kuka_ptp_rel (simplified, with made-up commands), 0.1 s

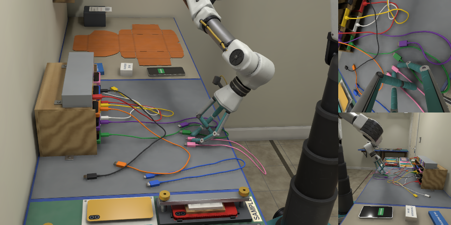R joints 57 39 -99 118 -159 94 117, 428 -166 865, 50 -28 -82, -71 40 -57, 44, tips 0 53 154, 15 7 199, -14 6 199. Torso joints 519. Base. Camera 1068 763 1596, -44 -74 -50, -87 48 5

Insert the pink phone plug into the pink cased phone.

GRIP(62.3)
SET_index({index_x 0.5, index_y 1.7, index_z 0.1})
SET_middle({middle_x -0.5, middle_y 1.2, middle_z 0.1})
